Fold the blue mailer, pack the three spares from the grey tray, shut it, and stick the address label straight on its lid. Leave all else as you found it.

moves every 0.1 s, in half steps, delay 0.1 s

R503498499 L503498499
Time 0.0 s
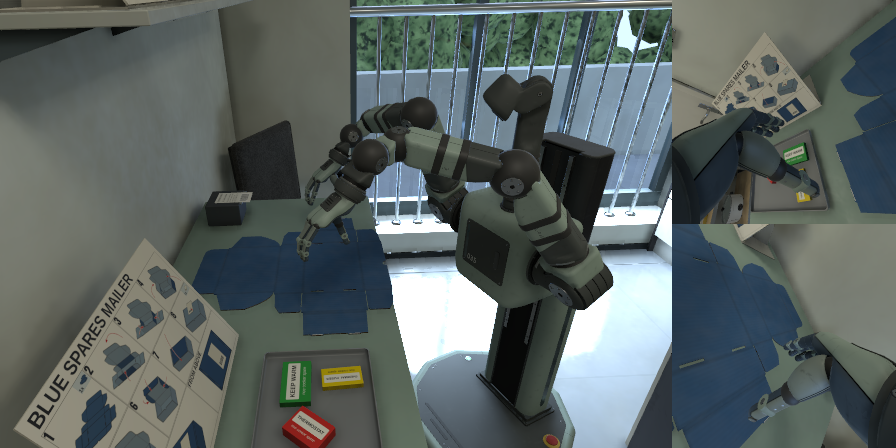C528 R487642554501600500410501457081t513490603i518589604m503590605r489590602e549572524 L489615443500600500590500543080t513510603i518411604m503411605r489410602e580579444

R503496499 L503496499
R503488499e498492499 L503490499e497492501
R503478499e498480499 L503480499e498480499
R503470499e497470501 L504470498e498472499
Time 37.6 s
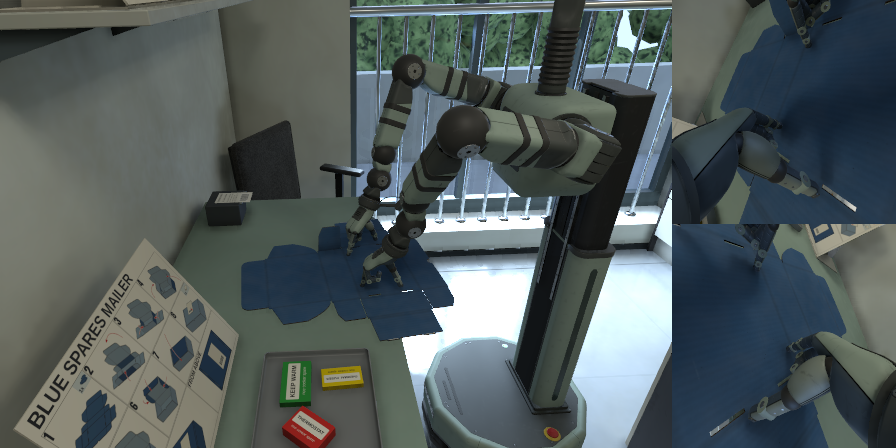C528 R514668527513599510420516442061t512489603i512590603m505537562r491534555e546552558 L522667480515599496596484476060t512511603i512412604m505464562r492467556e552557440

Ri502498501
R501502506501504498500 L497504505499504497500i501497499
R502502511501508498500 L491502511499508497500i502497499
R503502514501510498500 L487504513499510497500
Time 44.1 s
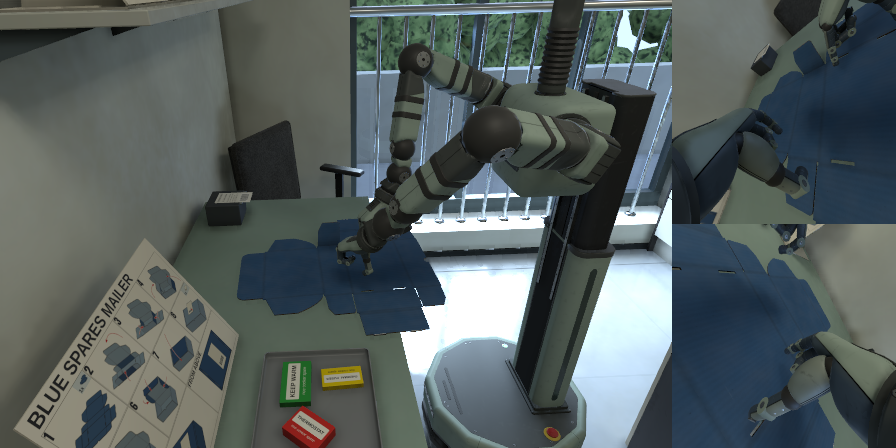C528 R523662523507600502407507464060t512489603i512586605m505537562r491534555e550545555 L503652474493599511575512435034t513494595i513430593m505464562r492467556e560554425

R523530458495498511500e485546483 L453510410537532538500t500499499i500501499
R513522480e487536499 L465538432527526532500t500496500i500505499m500500499r500499498
Re494514501 L480564458516518523500t500499499i499500500m501500500r500499500
R503500502 L492550483t500499498i500499499
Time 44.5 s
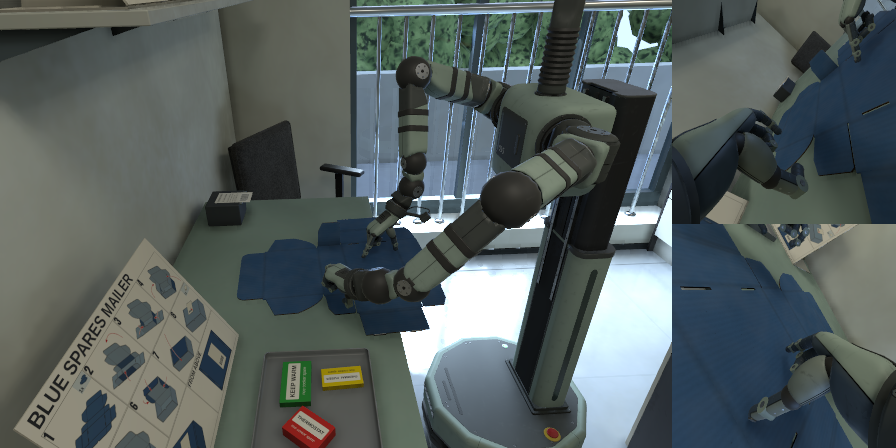C528 R526666515501600500407500463061t512489603i512589604m505537562r491534555e548552549 L494658457475590536553544428030t513491593i513432592m505463562r492466555e566576411

L500518496i500498500m500500501r500500501
L501498503502500501500
hold
hold
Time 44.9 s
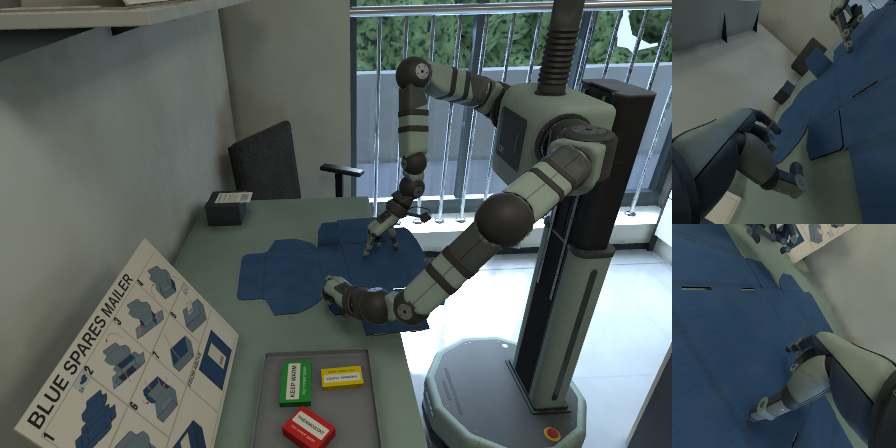C528 R527666515501600500407500463061t512489603i512589604m505537562r491534555e548552549 L493662455473588539550547427031t513491591i513431592m505464563r492466556e566586412

hold
hold
R501498503 L504498505
hold
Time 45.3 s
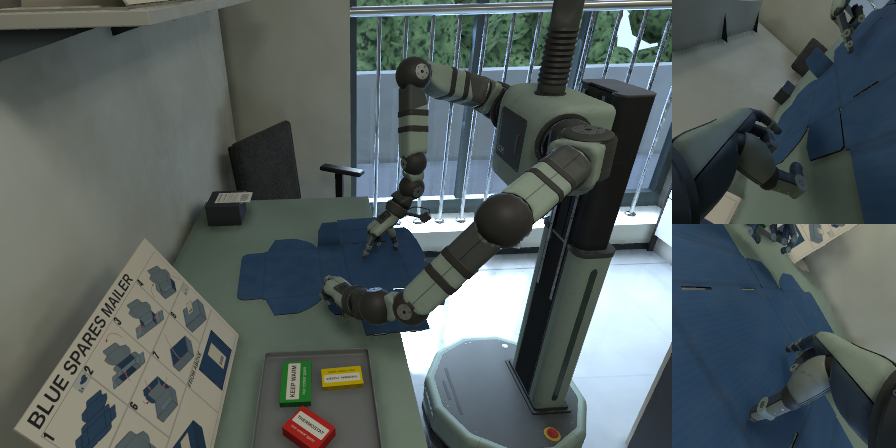C528 R526666515501600500407501463061t512489603i512589604m505537562r491534555e548552549 L493663455473588539550547428031t513491591i513431592m505463563r492466556e566586412

hold
R501500503
hold
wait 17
R501514503501500503500 L498510503
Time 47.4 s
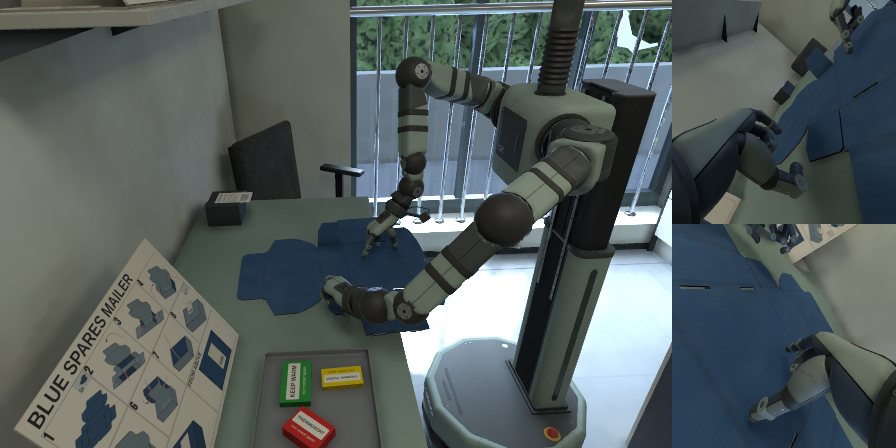C528 R526666516501600500407500463061t512489603i512589604m505537562r491534555e548552549 L493663456473588539550547428031t513491591i513431592m505463563r492466556e566586413

R502528504501500506500 L494522506
R504522505499500513500e488538504 L495522508
R507506504496500524500e487538508 L499516509
R509498504498500529500e492540495 L503508507
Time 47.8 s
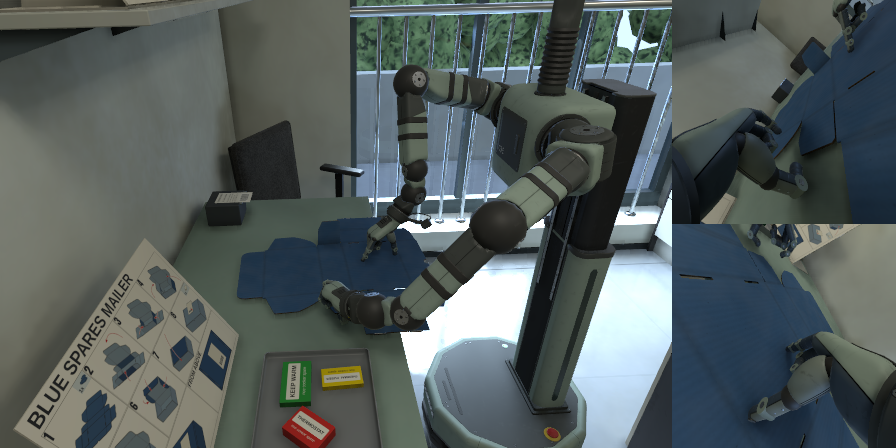C528 R526670516493600499407494463062t513489603i513589604m505537562r491534555e547557549 L492667456473588539550547428031t513491591i513431592m505463563r492466556e565590415

R511500502498500529500e495542485
R507500500497500519500
Rt500501500
hold
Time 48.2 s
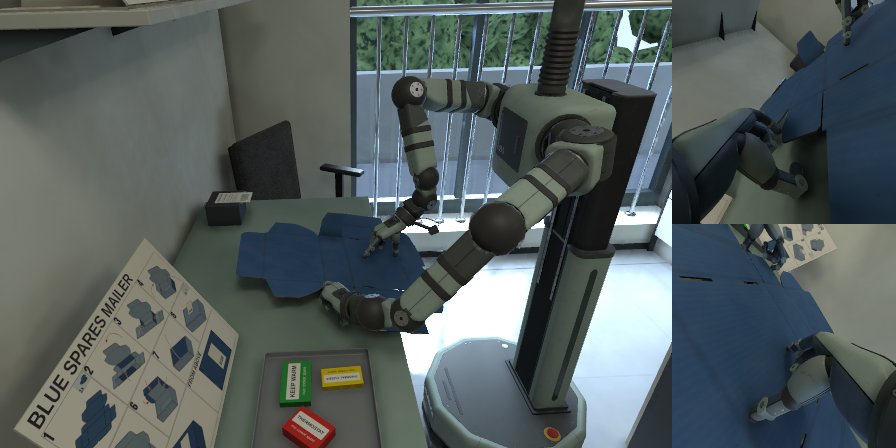C528 R527670516478597498409478464061t512489603i512589604m505537562r491534555e546564547 L492668457473588539550547428031t513491591i513431592m505463563r492466556e564591415

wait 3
Rt501502500
Rt501503501
Rt501504501
Rt501506502
hold
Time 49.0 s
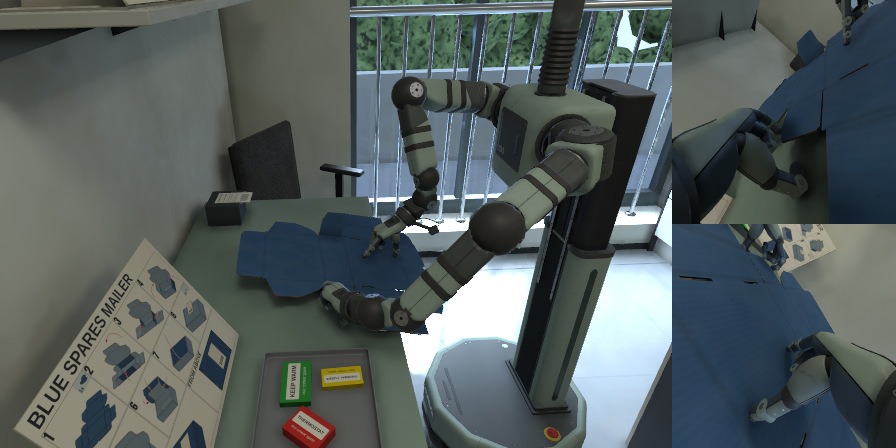C528 R527670516477597498409478464061t513489603i513589604m505537562r491534555e546564547 L492667457473588539550547427031t513491591i513431592m505463563r492466556e564591415

Ri501500500
Rt501504500
Rt501503500
hold
Rt501504501
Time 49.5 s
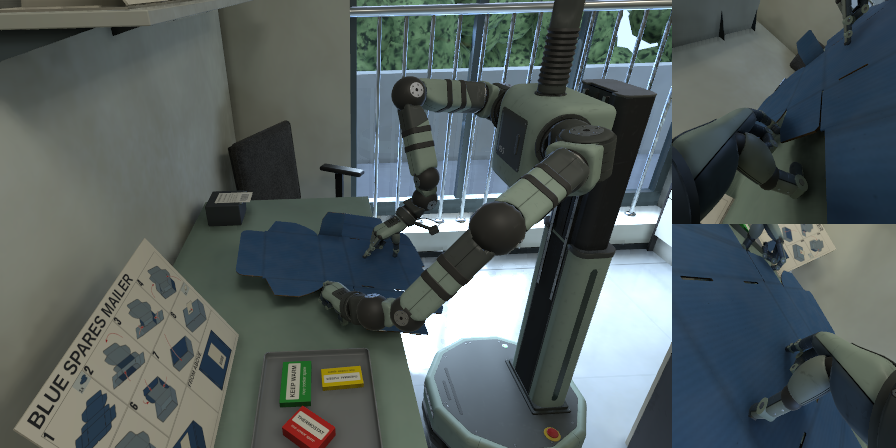C528 R527670516477597498409478464059t513491603i513588604m505537562r491534555e546564547 L492667457473588539550547427031t513491591i513431592m505463563r492466556e564591415

hold
hold
Ri499502499
Rt500503501
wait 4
Rt500503500
hold
Ri500503499
R501502503
hold
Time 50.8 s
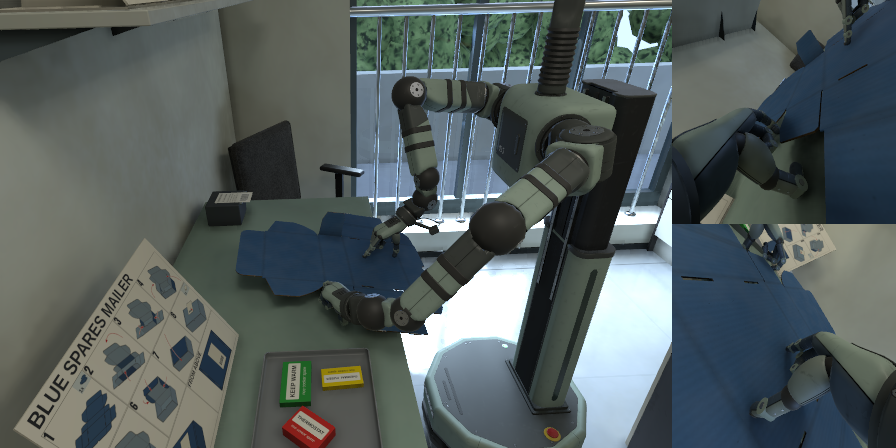C528 R527670516478597498409478464058t513492603i513589604m505537562r491534555e546564547 L492667457473588539550547428031t513491591i513431592m505463563r492466556e564591415

hold
R499502502502500494500 L504498505506498506500
R497502501502500489500i500499500 L506496509512498510500
R497502501500500493500 L504496517512500508500
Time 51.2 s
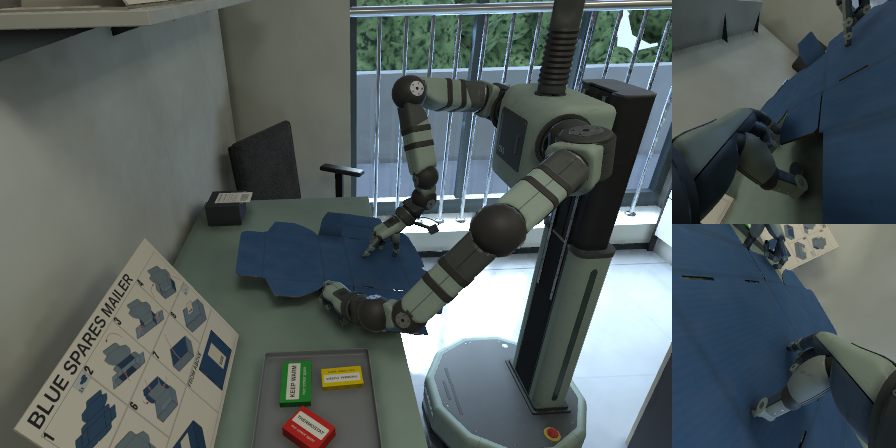C528 R527670516481598498409482463058t513493603i513591603m505537562r491534555e546563547 L492667457471586541549551429031t513491591i513431592m505463563r492466556e565592415

L499496528
Ri500499501 L497498538
R501502503501500498500t500502501 L498498539
R498502503502500489500i500498501 L500500526497500498500
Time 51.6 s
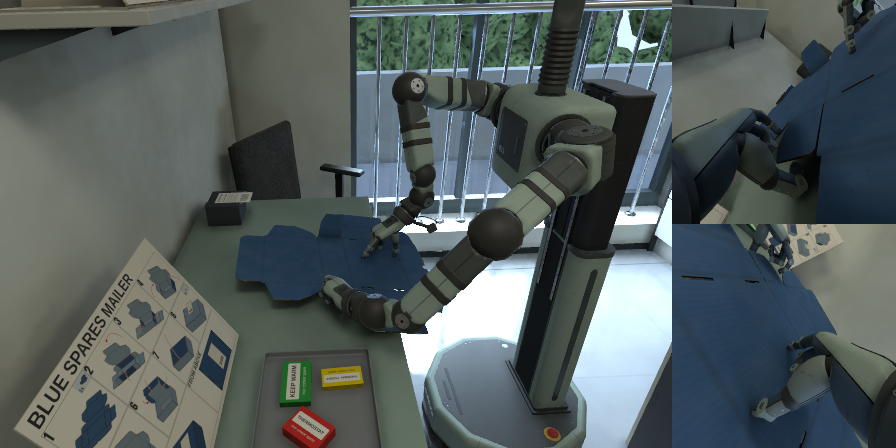C528 R527670516483599498408484463059t513492603i513591603m505537562r491534555e546561548 L492667463469584545548554431031t513491591i513431592m505463563r492466556e564594416

R496504502503500481500 L500500512493500496500
R494504501502500475500i501497501 L501498506490500493500
R496504502501500472500 L501496506488502492500
R496506502501500472500 L497492512484510492500
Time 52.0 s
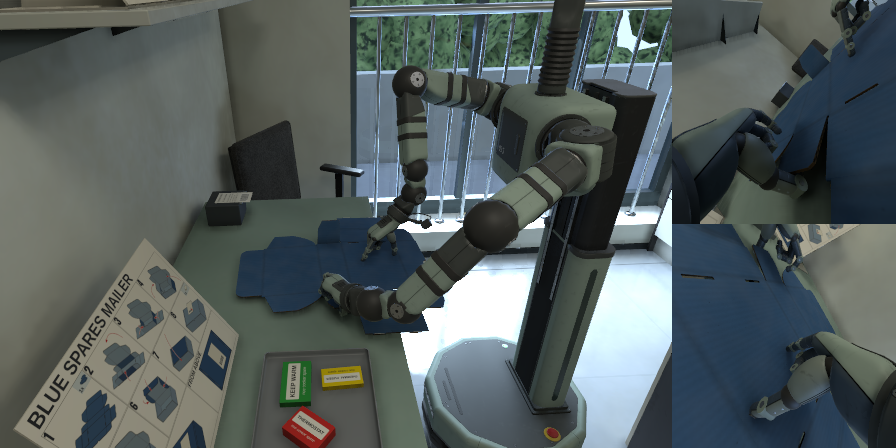C528 R526670516498600500407498463059t513492603i513589604m505537562r491534555e546558551 L491667465472587540550549428031t513491591i513431592m505463563r492466556e562591418

R496506502502498475500 L495488518482520491500
R501508503502498482500t500499500 L496478524480526490500
Rt500496500 L501476524480526490500
L501474527484528492500
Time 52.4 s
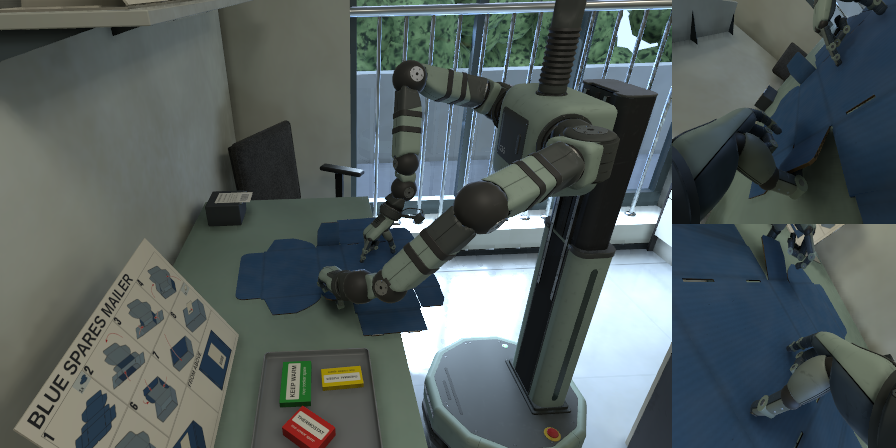C528 R525669516510599501408510463058t513493604i512590603m505537562r491534555e546555554 L491664469483593532541536416031t513491591i513431592m505463563r492466556e558585422

Ri502496502 L501472532485528493500
Rt500499500 L499474538484518495500
L498478547483508494500
Ri502496501 L498486551483502494500
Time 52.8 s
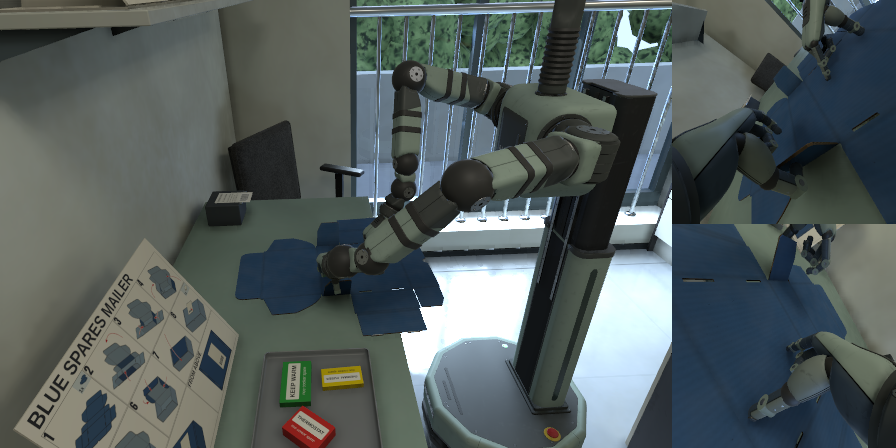C528 R525670516510600500408509463061t513490603i512590603m505537562r491534555e546555554 L491660475493597523529524407031t513491591i513431592m505463563r492466556e554577429

L495496552483500496500
Ri502495501 L495506552483500496500
Ri501495502 L495514549483500496500
Ri501494502 L495522544484500495500
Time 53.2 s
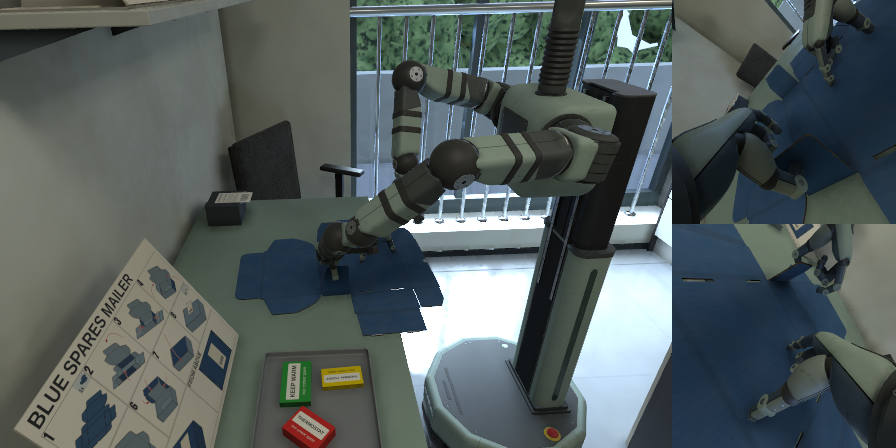C528 R525669516510600500408509463061t513490603i513590603m505537562r491534555e546555554 L490659486496599511529511405031t513491591i513431592m505463563r492466556e550572439

Ri501493502 L497528541484500495500
Ri501492502 L496532536488500497500
Ri501490503 L497534527491500499500
Ri501489503 L500536519
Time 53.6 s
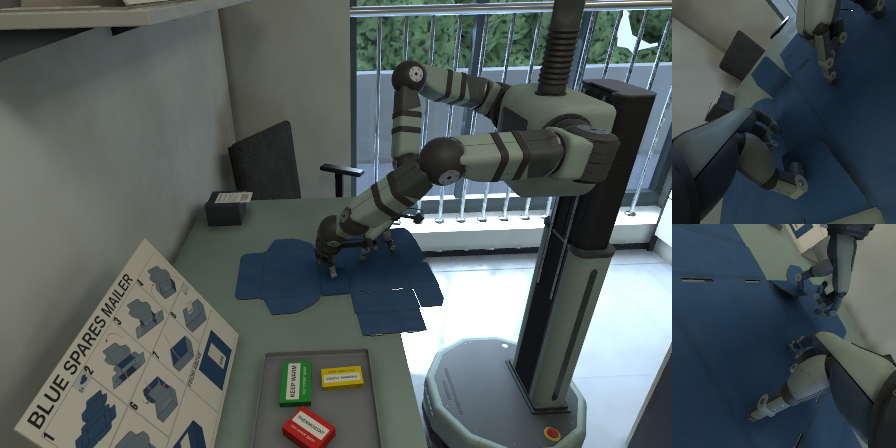C528 R525669516510600500408509463061t513490603i513590603m505537562r491534555e546555554 L489666494499600501529501404031t513491591i513431592m505463563r492466556e547574450

Ri501488504 L501526513500500500500
Ri501486504 L503496499
Ri501485504 L503466485504500500500
L501448477506500502500
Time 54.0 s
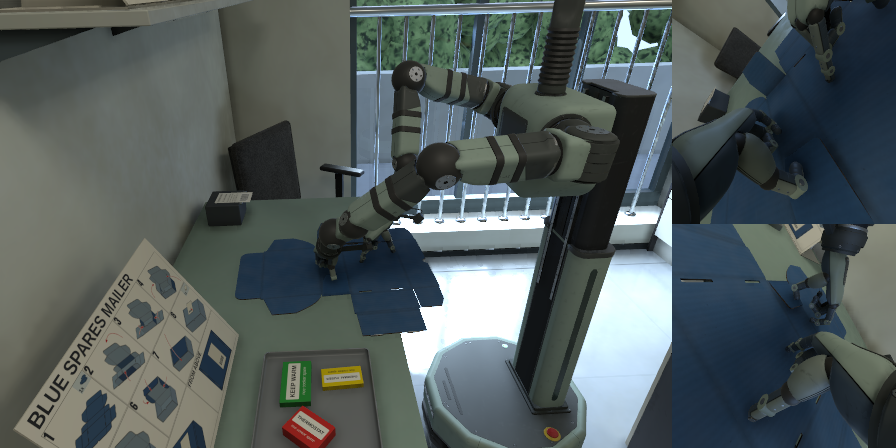C528 R525669516509600500408509463060t513490603i513588604m505537562r491534555e546555554 L489668495500600500529500404031t513491591i513431592m505463563r492466556e547578452

L504442476506500502500
L505436477508500503500
L505436477508500503500
L503458485
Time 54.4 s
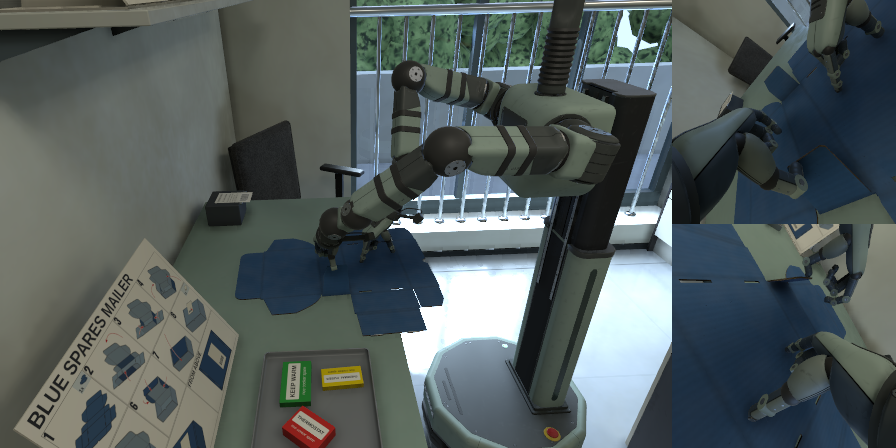C528 R524669515509600500408509463060t513490603i513587604m505537562r491534555e546555554 L490655490498600506529506404031t513491591i513431592m505463563r492466556e549568446

hold
hold
Ri502487503
hold
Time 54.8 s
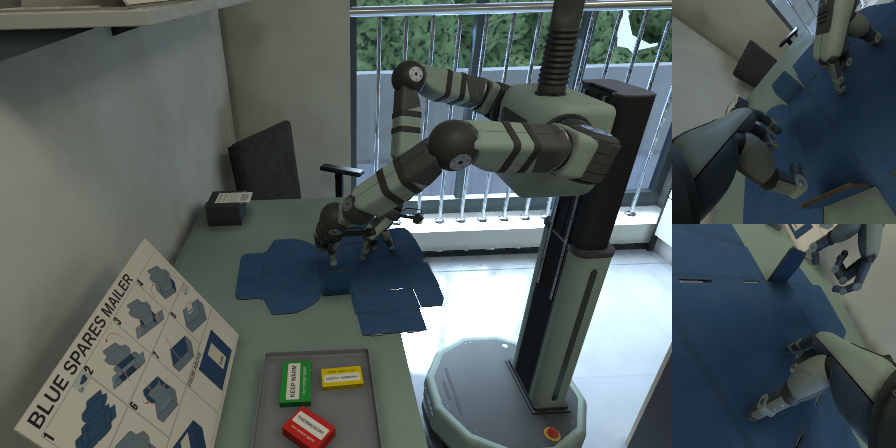C528 R524669515509600500408509463060t513490603i513588604m505537562r491534555e546555554 L490652489498600506529507404031t513491591i513431592m505463563r492466556e550564443

hold
hold
hold
hold
R511492502503492492500 L542498501507488504500e514478464
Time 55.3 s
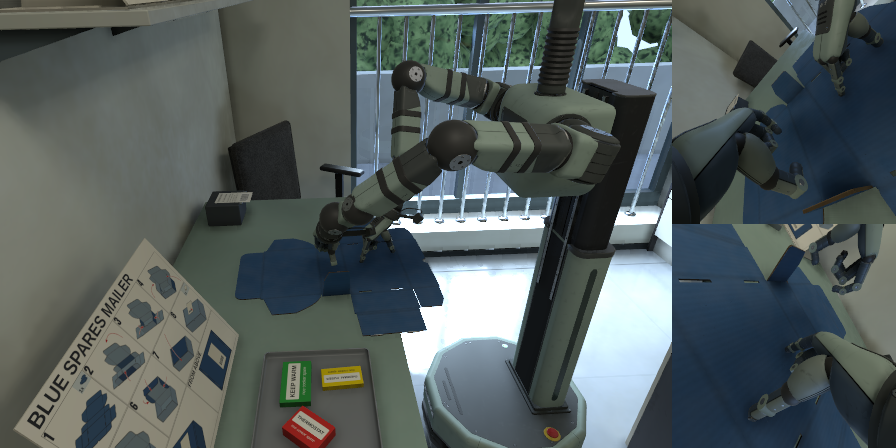C528 R524669515509600500407509463060t513490603i513587604m505537562r491534555e546555554 L490652489498600506529507404031t513491591i513431592m505463563r492466556e550564443

R509472501503484492500 L584496500513476509500
R504470498501468498500 L610492500517470511500
R499482494498452503500i499508498 L618494502517468511500
R494496494498442503500i499513497 L618496505518468509500
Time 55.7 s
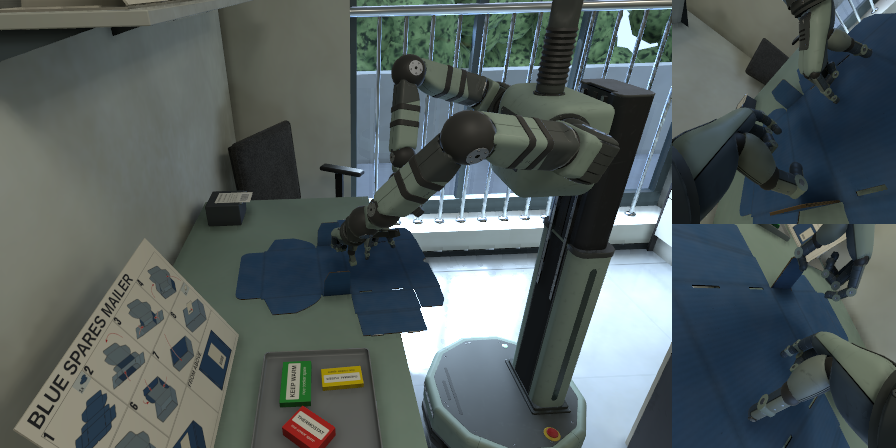C528 R525665515511599502413511452054t513490603i515575607m505537562r491534555e547551557 L504651489491599514542516410031t513491591i513431592m505463563r492466556e555556433

R491500496496438502500 L615498506518468509500
R492500495495438504500i499507498 L611500505516470508500
R492500495496440507500 L611506505515474507500
R494500494496440507500 L607514508510480507500
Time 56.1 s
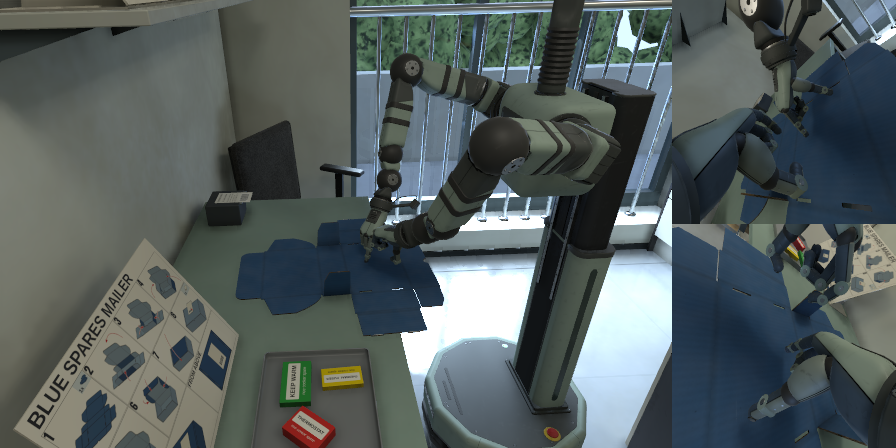C528 R523665514507600503442507419060t513490603i513588604m505537562r491534555e546552563 L528651490480595523559531426031t513491591i513431592m505463563r492466556e562558419

R494500494495438504500 L603522507507484504500
R492500495495438504500 L593532508505490503500
R492502495496440507500 L583540508
R496514495497454505500 L567550507
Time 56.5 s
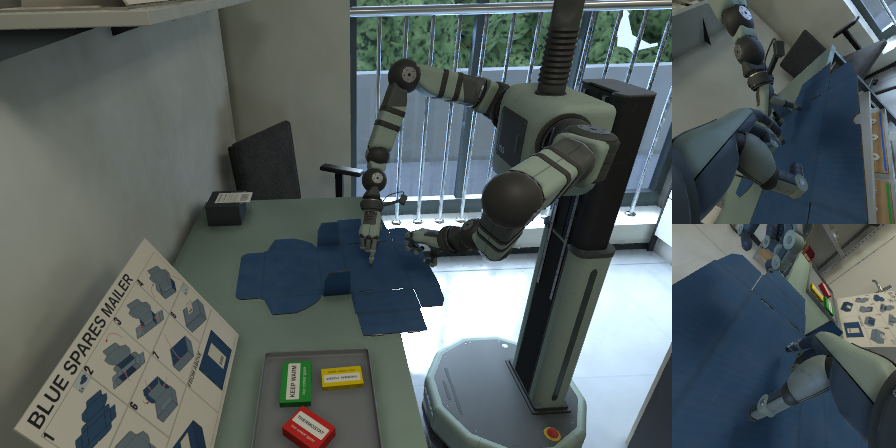C528 R521665512502600501484502401061t513490603i513589604m505537562r491534555e544556563 L549655491474593526567537436031t513491591i513431592m505463563r492466556e567579410

R498528499499474502500 L551560507
R502538501500488500500 L530568505
R502540501 L512570503
R501530503 L494550501
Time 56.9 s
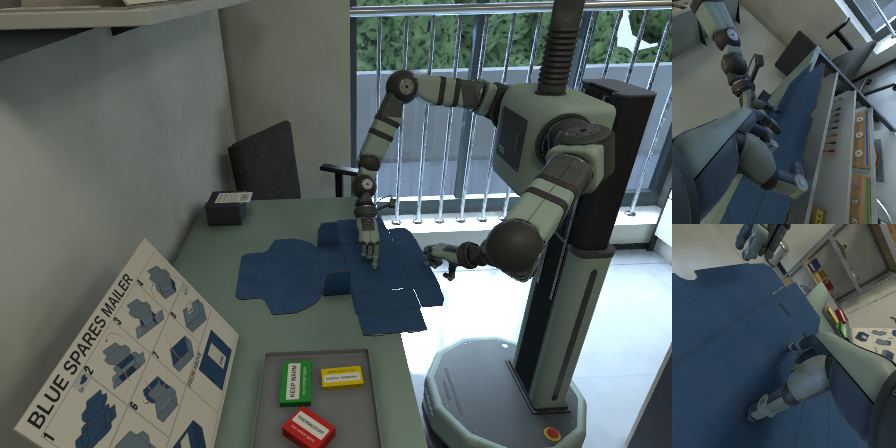C528 R520670511500600500507500400061t513489603i513589604m505537562r491534555e543563561 L560668492473593526567537436031t513491591i513431592m505463563r492466556e571599411

L475520498
R501528506501502498500t499503501 L460502496
Rt499504501 L457500496e488474500
L469484499496500495500
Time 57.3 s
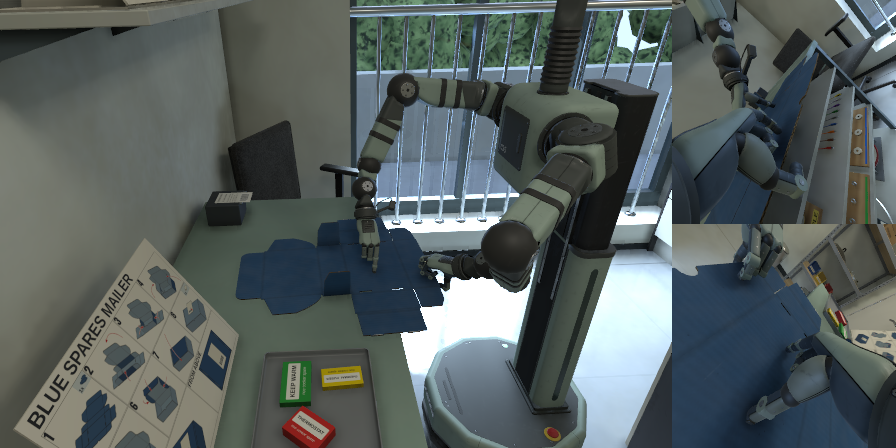C528 R520670511499600498508498400063t513487602i513588604m505537562r491534555e543565561 L556674492472593526567538436031t513491591i513431592m505463563r492466556e569599413

Rt498506502 L483460501493500493500
L483446501490500489500
Rt498507502 L477446502487500487500
Rt499508503i502501500 L467448500487498487500t497499500
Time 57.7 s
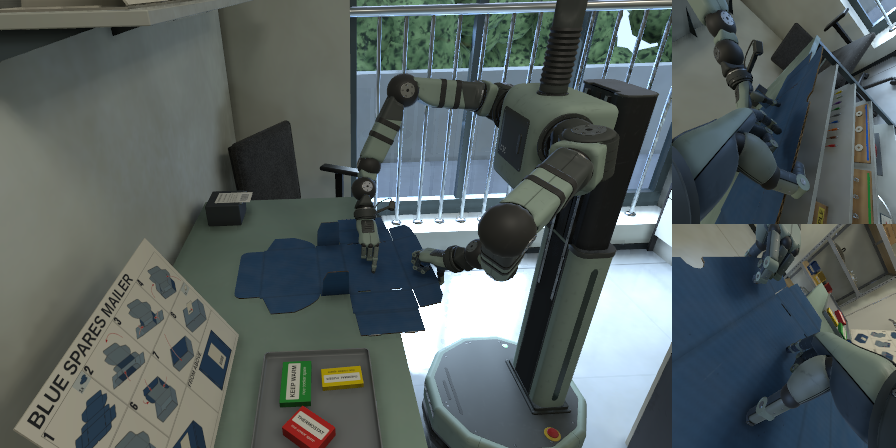C528 R520671511499600498508499400064t513486602i512588604m505537562r491534555e543565561 L552668491477595522568531434032t515492591i513431592m505463563r492466556e566589413

Rt498508503i502501500 L458456499489496488500
Rt498509503 L451466495490490489500t496498499
L445474493491482492500
Rt498509503i503501500 L443484492493478493500t496497499
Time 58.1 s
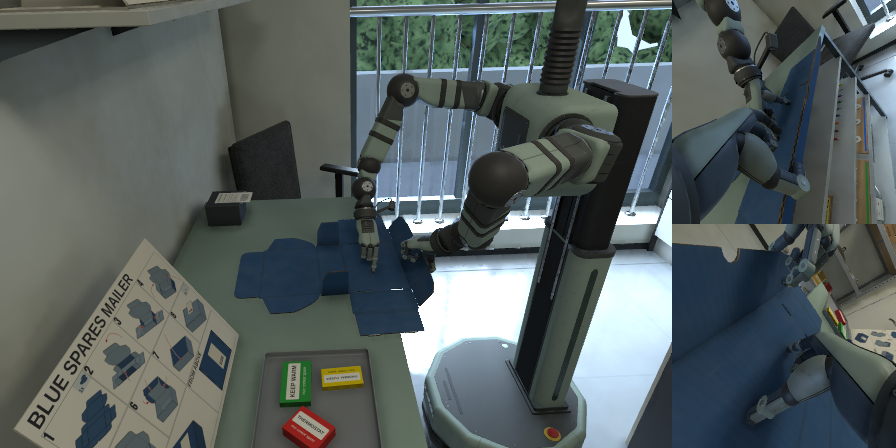C528 R520671511499600499507499400063t513487602i512589604m505537562r491534555e543565561 L544660491485598514573520435033t515492592i513431592m505463563r492466556e561568418

Rt498510503 L442494491494476494500t496497499
L443502489494478494500t496497499
L445510488494482494500
Rt498510503 L453514491496488495500t496498499e489496524
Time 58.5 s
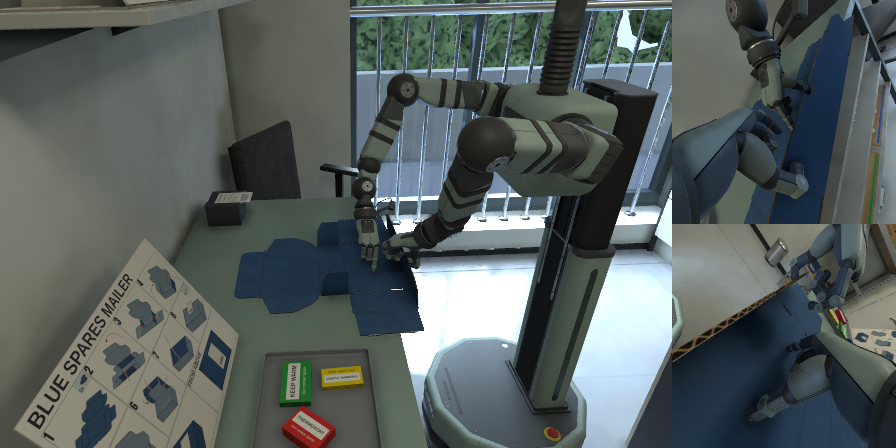C528 R520671511499600499507499400063t513488603i512590603m505537562r491534555e543565561 L533658489488599508584514447031t513491591i513431592m505463563r492466556e557558428

Ri503499501 L463516495498494496500e492506512
Rt498511503 L494504498498502499500e500504500
Ri503499501 L531484503501510506500
L557480508505518508500t498500499
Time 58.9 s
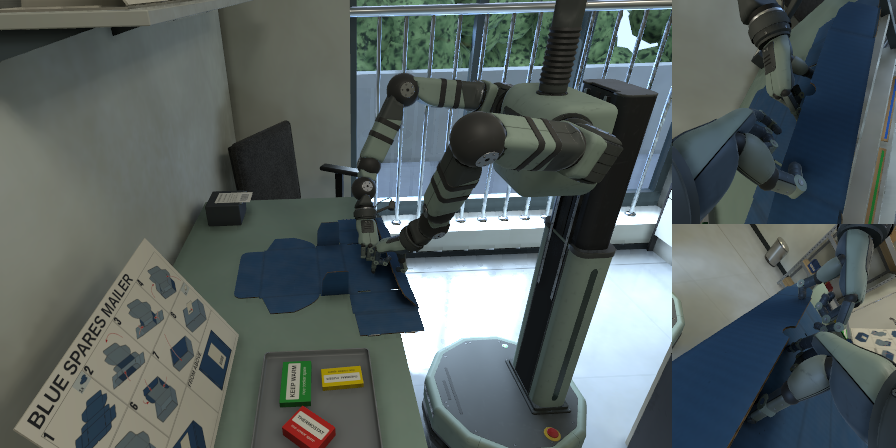C528 R520671511499600499507499400063t513488603i512590603m505537562r491534555e543565561 L527660488491599505587511452030t511490591i513431592m505463563r492466556e556558431

L567490510506524509500
Rt497512503i503498501 L566504512507528507500t500501500
L562516511507530507500t501501500
L542516508504522505500t502501500
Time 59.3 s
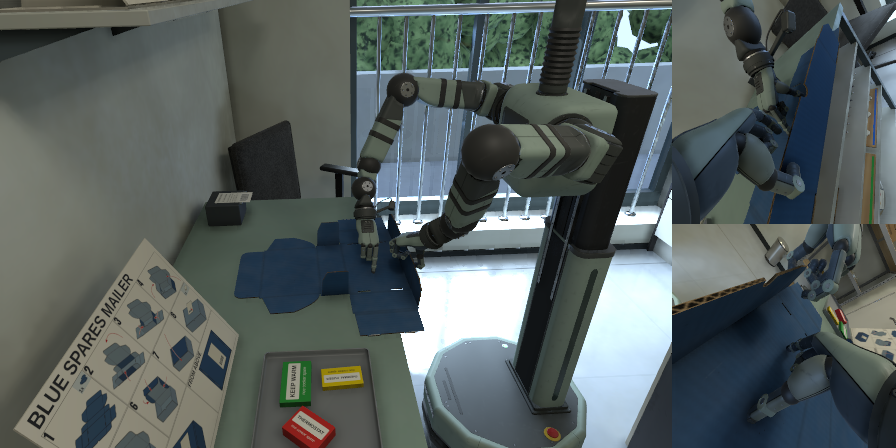C528 R520671511499600499507500400063t513488603i513590603m505537562r491534555e543564561 L540658490486598511577518439029t510489590i513431592m505463563r492466556e559562422

Ri503498501 L519506503
Rt497513503 Lt502501500
hold
hold
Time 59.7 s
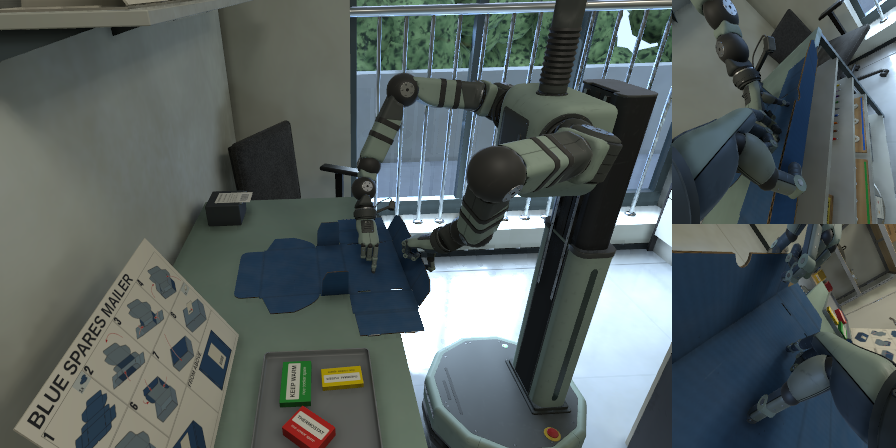C528 R520671511499600499507499400063t513488603i513589604m505537562r491534555e543565561 L546660491485598514571520432030t512490591i513431592m505463563r492466556e561568418

Rt497514503
Rt497515503 L497502501
L496502500
R506528506
Rt497516504
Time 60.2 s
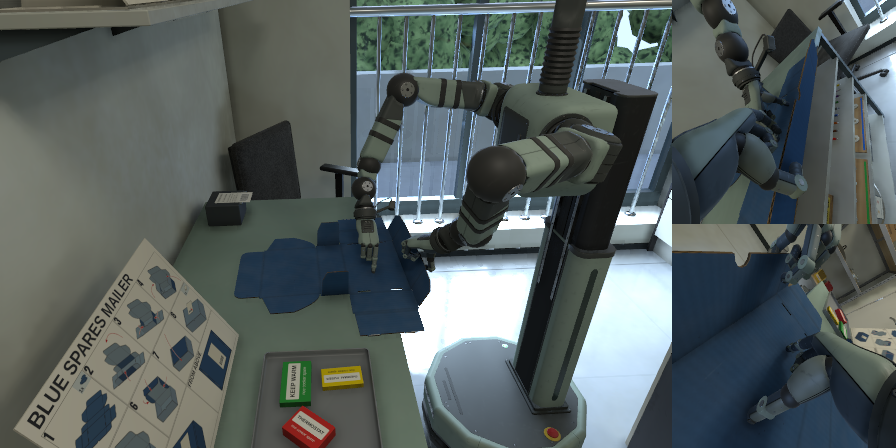C528 R520670511499600499507500400063t513488603i513589604m505537562r491534555e543564561 L546660491485598514571520432031t512490591i513431592m505463563r492466556e561568418

hold
hold
Rt497516504 L502504463507494507500
L506506425515486514500
